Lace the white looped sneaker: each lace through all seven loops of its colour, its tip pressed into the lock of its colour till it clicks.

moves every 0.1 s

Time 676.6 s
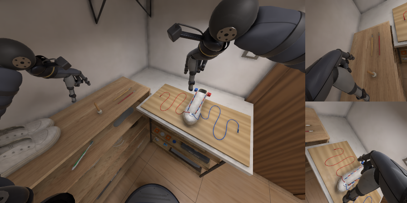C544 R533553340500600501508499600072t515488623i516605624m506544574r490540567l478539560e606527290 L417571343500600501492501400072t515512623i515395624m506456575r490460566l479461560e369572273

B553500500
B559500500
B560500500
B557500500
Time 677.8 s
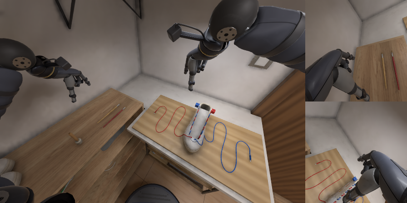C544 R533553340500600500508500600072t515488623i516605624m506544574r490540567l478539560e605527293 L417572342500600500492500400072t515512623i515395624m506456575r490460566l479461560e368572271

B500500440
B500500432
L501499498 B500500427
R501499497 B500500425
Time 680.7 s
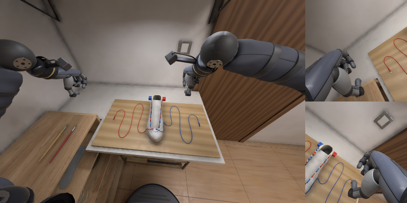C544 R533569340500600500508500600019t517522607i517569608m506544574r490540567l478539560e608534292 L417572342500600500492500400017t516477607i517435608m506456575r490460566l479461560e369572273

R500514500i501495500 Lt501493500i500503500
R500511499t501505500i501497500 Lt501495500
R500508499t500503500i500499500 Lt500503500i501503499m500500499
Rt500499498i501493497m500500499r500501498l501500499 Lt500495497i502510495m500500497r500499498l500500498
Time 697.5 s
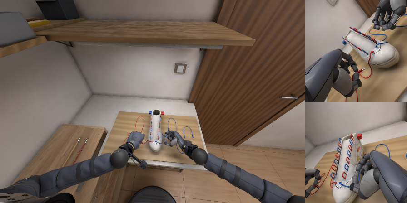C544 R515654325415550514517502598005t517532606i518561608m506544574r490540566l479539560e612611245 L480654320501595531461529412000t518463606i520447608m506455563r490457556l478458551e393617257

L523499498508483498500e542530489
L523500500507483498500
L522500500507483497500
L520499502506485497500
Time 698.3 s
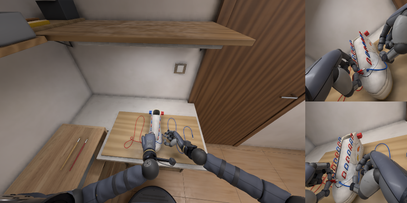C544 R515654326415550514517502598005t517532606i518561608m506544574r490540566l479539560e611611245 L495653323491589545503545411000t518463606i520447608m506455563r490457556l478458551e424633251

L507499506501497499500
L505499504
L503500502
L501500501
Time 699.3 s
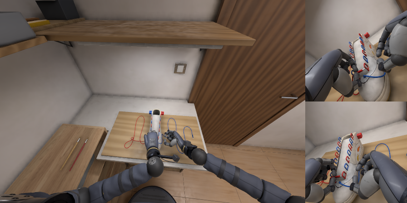C544 R515654325415550514517502598005t517532606i518561608m506544574r490540566l479539560e612611245 L498653325490589545506546411000t518463606i520447608m506455563r490457556l478458551e429633252

L507500502
L508501501e505500505
L507501501500501500500
R498500500 L506501502500505500500
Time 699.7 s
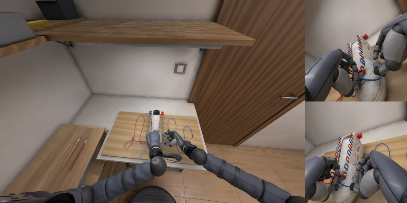C544 R515654325415550514517502598005t517532606i518561608m506544574r490540566l479539560e611611245 L501653326490589545506546411000t518463606i520447608m506455563r490457556l478458551e431634254

R496501500 L504501502500509500500
R492501501 L502501501500511500500
R489501501 L502500501500512499500
R487501501 L502501502500512499500
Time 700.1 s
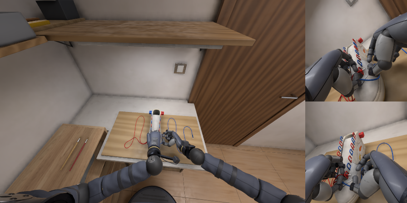C544 R512655326415550514517502599005t517532606i518561608m506544574r490540566l479539560e610613246 L503653326497589546492546411000t517463606i520447608m506455563r490457556l478458551e426632256

R488501501 L502501502500511500500
R490500501 L501500502500508500500
R494501501 L501501502500504500500
R497500501 L501501501500502500500
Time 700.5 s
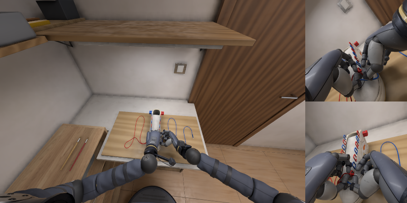C544 R508655326415550514517502598005t517532606i518561608m506544574r490540566l479539560e607615247 L504653327503589546482546413000t518463606i520447608m506455563r490457556l478458551e421631258

hold
hold
hold
Rt500505500i500495500
hold
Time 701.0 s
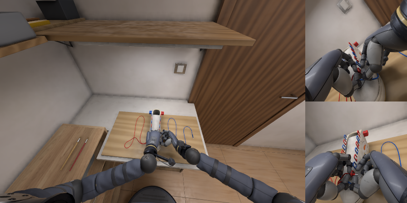C544 R508655326415550514517502598004t517533606i518561608m506544574r490540566l479539560e607615247 L504653327503589546481546413000t518463606i520447608m506455563r490457556l478458551e420630258

Ri501495500
Rt500497500i501495500
Ri500495500
Ri500495500
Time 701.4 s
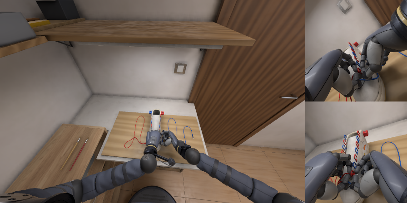C544 R508655326415550514517502598000t517534607i519554608m506544574r490540566l479539560e607615247 L504653327503589546481546413000t518463606i520447608m506455563r490457556l478458551e420630258

Rt500501499i500499499l500500499
Rt500504498i500498498m500500497r500500497l500500498
Rt500505500i500498500m499500500r501500500l501500500
Rt500504501m500500501r500500501l500500501
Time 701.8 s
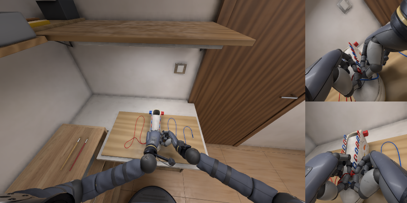C544 R508655326415550514517502598000t517536606i519552607m506544573r490540565l479539559e607615247 L504653327503589546481546413000t518463606i520447608m506455563r490457556l478458551e420630258

Rt500500501i500501500
Rt501502498i501498497m500500499r499500499l500500499
Rm500500497r500500497l501500497
Rt501503498i501497499
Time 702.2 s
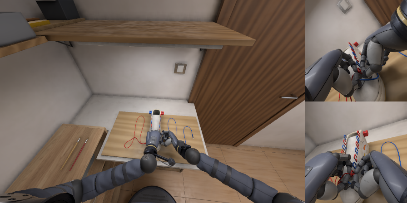C544 R508655326415550514517502598000t518536606i520552607m506543573r490540565l479539559e607615247 L504653327503589546481546413000t518463606i520447608m506455563r490457556l478458551e420630258

Ri500497500m500500497r500500497l501500497
Rm500500497r500500497
Ri500497499m500500497l500500498
Rt501506498i501495497m500500497r500501497l500501498 Li500504498m500500501l500500501
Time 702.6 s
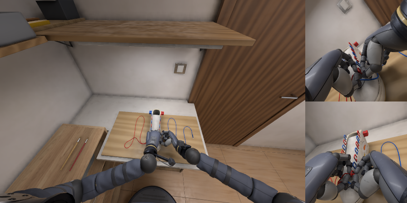C544 R508655326415550514517502598000t518536606i519552608m506543569r490540561l479539556e607615247 L504653327503589546481546413000t518463606i520447608m506455563r490457556l478458551e420630258

Rt501507497m500500497l500501498 Lt500499499i499499499m500501505r500501502l501501503
Ri501494496m500500497r500501497l501501498 Lt500503500i499493500m500499507r500502505l501502507
Rm500500497l500501498 Lt500504501i498491500m500501509r500502509l500502505
Rm500500497r500501498l500501498 Lt500505501i498491501m500501507l500501503
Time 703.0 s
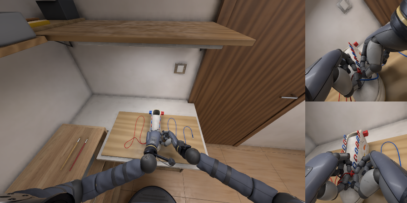C544 R508655326415550514517502598000t518536606i519552608m506544566r490541558l479541553e607615247 L504653327503589546481546413000t517464606i519442607m507455569r490460561l479460556e420631258

Rm500501498r500501498 Lt501505501l500500502
Lt501505501i500499500r500500502
Li500501500m500500501
Rm500501499r499501499l500501499 L500500499t501504502l501500502
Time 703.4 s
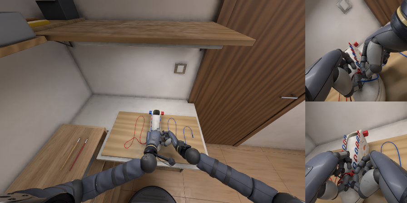C544 R508655326415550514517502598000t518536606i519552608m506544563r490542557l478541552e607615247 L504653327503589546481546413004t517467605i518438608m507457574r490460566l478460558e421631258

L500499499t501504502
R502501500 L500497499
R504501499 L500493498
R508502499 L499489497
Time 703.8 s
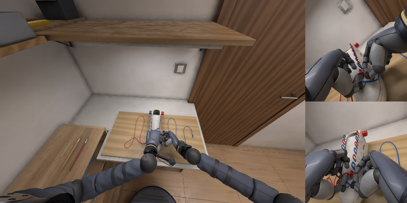C544 R509655326415550514517502598000t518536606i519552608m506545563r490542556l478542551e607615247 L504651326503589546481546413007t518470607i518438608m507457574r490460566l479461560e421631258

R512502499 L497487498t500501500
R517501499501500499500e510492495 L494487499t499498500e495497504
R523499500503500498500e513489493 L491488500t499497499
R530494503505500496500 L488488501
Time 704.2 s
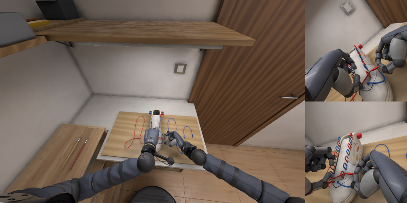C544 R517656326416552515517499598000t518536606i519552608m506545563r490542556l478542551e611612244 L501646326503589546481546413006t517468607i518438608m507457574r490460566l479461560e418630259

R537489506509500492500 L486488501
R543485509512499489500 L486489501
R546483510514499488500 L486491501
R548481512514499488500 L488493502499500498500
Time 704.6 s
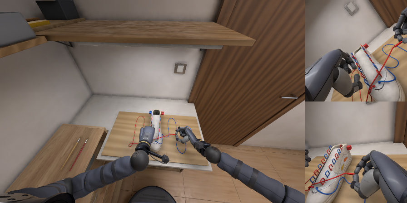C544 R536649330425561525514479597000t518536606i519552608m506545563r490542556l478542551e619604239 L495642327504589546482546413005t517468606i518438608m507457574r490460566l479461560e413628259

R548482512514499487500 L491496502498500496500
R548482512515499487500 L494498501497500495500
R548483511514499488500 L496500501496500494500
R549483511512499490500 L497501501496500493500
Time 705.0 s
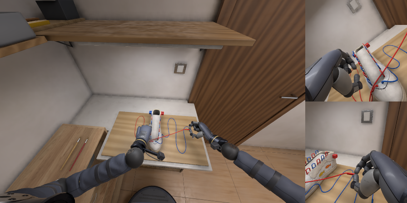C544 R558642336436567537507457590000t518536606i519552608m506545563r490542556l478542551e624598231 L493641327511590541485543411005t517468606i518438608m507457574r490460566l479461560e409626258

R549484511510500492500t500506497i502493495r500501500 L497502502496500494500
R550485511507500495500 L497503502496500494500
R551486511e505492494 L497502502496501493500
R552486511501500499500e506490499 L496502501496501493500e489494501
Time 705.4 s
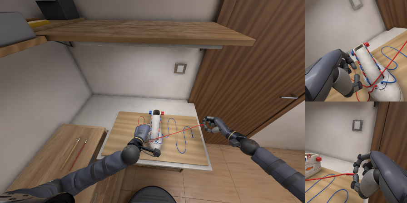C544 R580635341440568542503450586000t517536607i523551607m506545563r490543556l478542551e626594226 L492642328520591536488539408005t517468606i518438608m507457574r490460566l479461560e406625258

R552487511t500504498i497496497e506489503 L496502501496500494500e490494501
R551486511t501503499i497497498m500500501r500500501l500499501e506489506 L497501502496500494500
R552486511m500499502r500499502l501499502 L497502502496500493500
R552486511m500499503 L497502502496500493500
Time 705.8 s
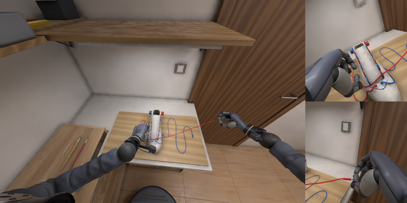C544 R602629345440568542503449586000t517538606i520550606m506545564r490542558l478541552e628590228 L491643328529591531492534406005t517468606i518438608m507457574r490460566l479461560e402623258

R552486511t501503499i500498500r500499502l501499502 L496503501496500494500
R550487511t500504498l500500501 L496503501496501494500
R539490509t501505498i501497499m500500499r500500499l500500499 L497502501497501495500
R519495504t501506497i501496498r500501498 L499501501499500497500
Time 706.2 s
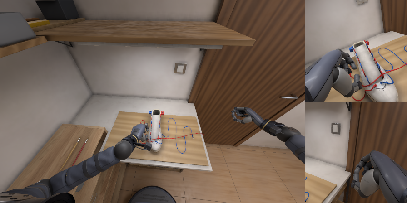C544 R620624349440568542503449586000t517539606i520550607m506544565r490542558l478541553e629587235 L490644328536590526494530405005t517468606i518438608m507457574r490460566l479461560e399621257

Rt501506497m500501498l500501498
Rt501506497i500495497r500501498
R500499499500500500500t501503499i500498499m500501498r500501498l500501498
R500500500t501502499i500499499m500500501r499500500l501500500
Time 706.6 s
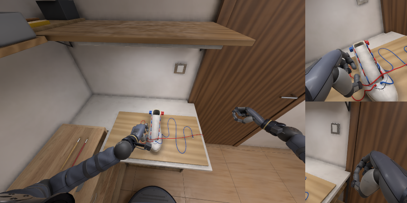C544 R620624349440568542503449586000t517539606i520550607m506545563r490543556l478542551e630587235 L490644328537589526494530405005t517468606i518438608m507457574r490460566l479461560e399621257

Rt500501499i500500499m500499502r500499502l501499502
Rm500499504r500499503l501499503
Ri500499500r500499503
Rm500500502l500499502
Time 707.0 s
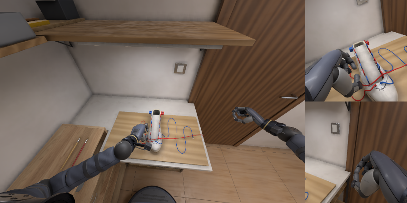C544 R620625349440568542503450586000t517539606i519551607m507544566r490542559l479541553e630587235 L490644328536589526494530405005t517468606i518438608m507457574r490460566l479461560e399621256

Rm500500502
hold
Rr500500501
hold
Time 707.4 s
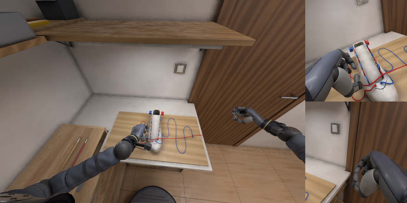C544 R620625349440568542503450586000t517539606i519551607m507544568r490542560l478540554e629587235 L490644328536589526494530405005t517468606i518438608m507457574r490460566l479461560e399621256

hold
hold
Rt501502499
hold
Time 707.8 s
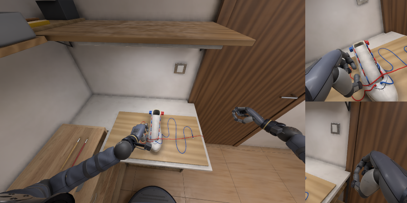C544 R620625349440568542503450586000t517539606i519551607m507544568r490542561l478540555e630587235 L490644328536589526494530405005t517468606i518438608m507457574r490460566l479461560e399621257

hold
Ri500498499
hold
hold
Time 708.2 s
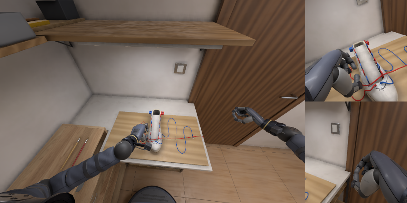C544 R620625349440568542503450586000t517539606i519550607m507544568r490542561l478540555e630587235 L490644328536589526494530405005t517468606i518438608m507457574r490460566l479461560e399621257

hold
hold
hold
hold
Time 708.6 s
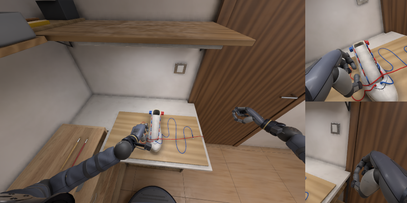C544 R620625349440568542503450586000t517539606i519550607m507544568r490542561l478540555e630587235 L490644328536589526494530405005t517468606i518438608m507457574r490460566l479461560e399621257

hold
hold
hold
hold
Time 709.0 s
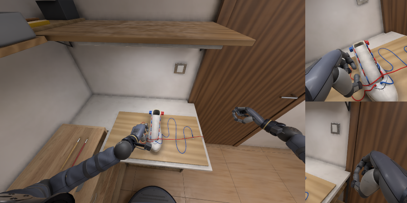C544 R620625349440568542503450586000t517539606i519550607m507544568r490542561l478540555e630587235 L490644328536589526494530405005t517468606i518438608m507457574r490460566l479461560e399621257

hold
hold
hold
hold
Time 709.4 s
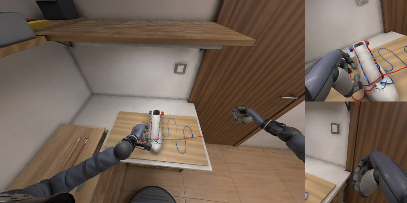C544 R620625349440568542503450586000t517539606i519550607m507544568r490542561l478540555e630587235 L490644328536589526494530405005t517468606i518438608m507457574r490460566l479461560e399621257

hold
hold
hold
hold
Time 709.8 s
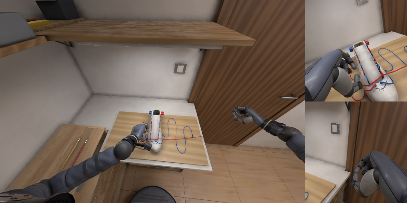C544 R620625349440568542503450586000t517539606i519550607m507544568r490542561l478540555e630587235 L490644328536589526494530405005t517468606i518438608m507457574r490460566l479461560e399621257

hold
hold
hold
hold
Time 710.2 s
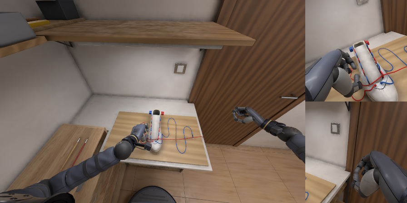C544 R620625349440568542503450586000t517539606i519550607m507544568r490542561l478540555e630587235 L490644328536589526494530405005t517468606i518438608m507457574r490460566l479461560e399621257

hold
R499507498499501501500
R497515496497502503500t500501500i500500499m500500501l501500501
R494528494494504506500t500498500i499505500m500499503r500499503l501499502
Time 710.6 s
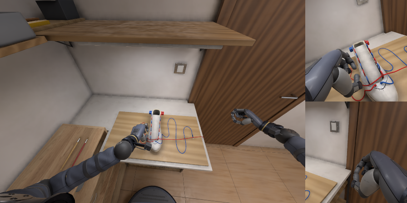C544 R620629348439568541506452588000t517538606i519551607m507544568r490542561l478540555e629588235 L490644328536589526494530405005t517468606i518438608m507457574r490460566l479461560e399621257

R493538492492505508500t500495501i499510501m500500505r500499505l501499504
R491545490491506509500t500494501i499510501m500500505l500499504
R491547489490507510500m500500502r500500502l500500502
R490550488489507510500t500498500m500500502r500500501l500500501
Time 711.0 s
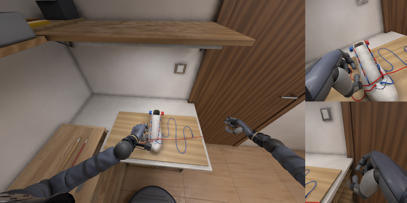C544 R616648344433564538521467592004t517533607i518561608m507543573r490541565l478539559e626595234 L490644328536589526494530405005t517468606i518438608m507457574r490460566l479461560e399621257

R491549489490507510500
R491549489490507510500
R490549489490507510500
R490546490490507509500
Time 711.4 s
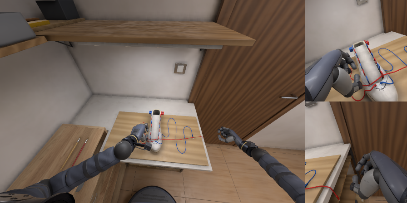C544 R611669339428559536534485593005t517533607i518562608m507543574r490541566l478539559e620603235 L490644328536589526494530405005t517468606i518438608m507457574r490460566l479461560e399621257

R490542491491506507500
R489537491493505506500
R488534492494504506500
R488532493494503505500
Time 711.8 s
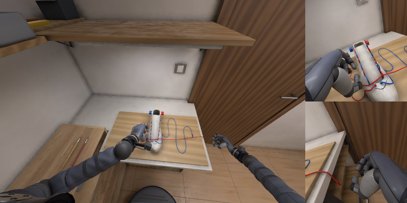C544 R607685335424555535541498591005t517533607i518562608m507543574r490541566l478539559e613610238 L490644328536589526494530405005t517468606i518438608m507457574r490460566l479461560e399621257

R489530494495503504500
R489528494495503504500
R490525495496503504500
R493519496497503503500
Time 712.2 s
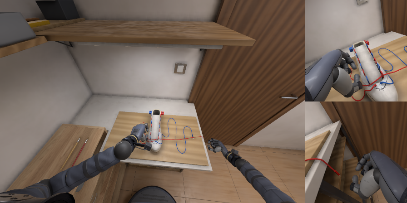C544 R602696333423553535545507589005t517533607i518562608m507543574r490541566l478539559e607616242 L490644328536589526494530405005t517468606i518438608m507457574r490460566l479461560e399621257

R495513497
R498506499499500500500
R500502500499500500500
R500500500
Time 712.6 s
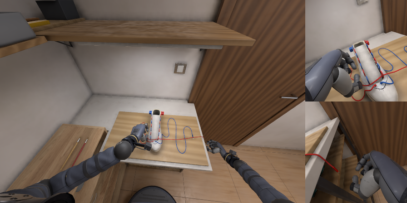C544 R601699332422553535546509589005t517533607i518562608m507543574r490541566l478539559e604617244 L490644328536589526494530405005t517468606i518438608m507457574r490460566l479461560e399621256

hold
hold
Le493492512
Le487484524
Le486481528
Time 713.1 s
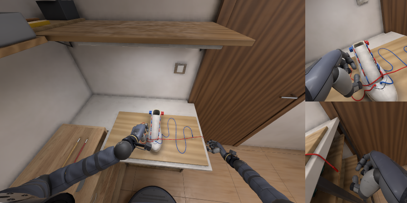C544 R601699332423553535546509589005t517533607i518562608m507543574r490541566l478539559e605617244 L490644328536589526494530405005t517468606i518438608m507457574r490460566l479461560e396618262

Le488480528
Le490480528
Le492479527
Le494479526
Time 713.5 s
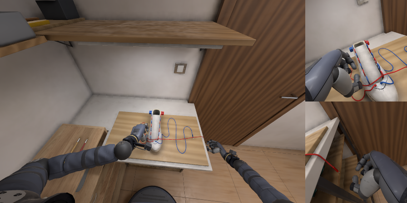C544 R601698332423553535546509589005t517533607i518562608m507543574r490541566l478539559e605617243 L490644328536589526494531405005t517467606i518438608m507457574r490460566l479461560e392609273

Le496481523
hold
hold
hold
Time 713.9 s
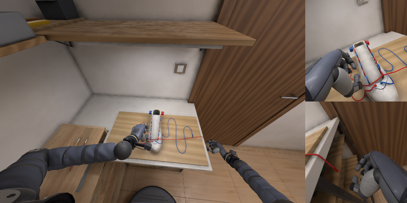C544 R601698332423553535546509589005t517533607i518562608m507543574r490541566l478539559e605617243 L490644328536589526494530405005t517467606i518438608m507457574r490460566l479461560e391605278

hold
hold
R500499500e500503495
Re503505492 L500499500e499503503
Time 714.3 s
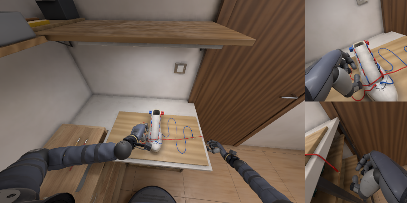C544 R601698332423553535545508589005t517533607i518562608m507543574r490541566l478539559e605617243 L490644328536589526494530405005t517467606i518438608m507457574r490460566l479461560e391605279

Re507506490 Le499505504
Re510506490 Le499508504
Re511506489 Le499510505
Re512507488 Le499511505
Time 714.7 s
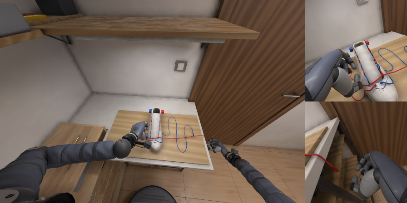C544 R601693332423553535546508589005t517533607i518562608m507543574r490541566l478539559e608615238 L490638328536589526494530405005t517467606i518438608m507457574r490460566l479461560e390603281

Re513507488 Le499513506
Re514507488 Le500514507
Re514507489 L500499500e500515507
Re513507490 Le500515507
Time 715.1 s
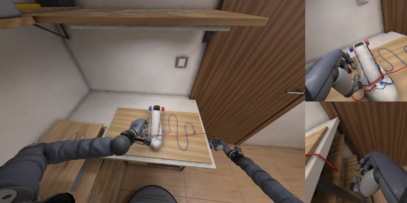C544 R601685332423553535546509589005t517533607i518562608m507543574r490541566l478539559e614610233 L490630328537589526494530405005t517467606i518438608m507457574r490460566l479461560e390600283

Re513507491 Le501514508
Re513507492 Le501514508
Re512506493 Le501515508
Re511506494 Le502515508
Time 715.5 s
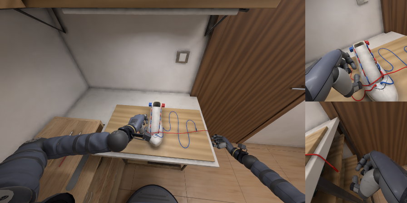C544 R601676332423553535546509589005t517533607i518562608m507543574r490541566l478539559e620604230 L490621328537589526494530405005t517467606i518438608m507457574r490460566l479461560e390598286

Re511506495 Le502514509
Re511505495 L500500500e502513509
R500500500e509505496 Le502512508
Re507504497 Le502510507
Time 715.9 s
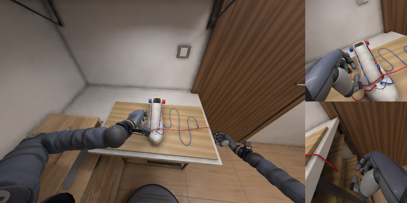C544 R601667332423553535546509589005t517533607i518562608m507543574r490541566l478539559e624597228 L490612328537589526494530405005t517467606i518438608m507457574r490460566l479461560e391595290

Re506503498 Le502508506
Re504502499 L500501500e502507504
Le501505503
hold
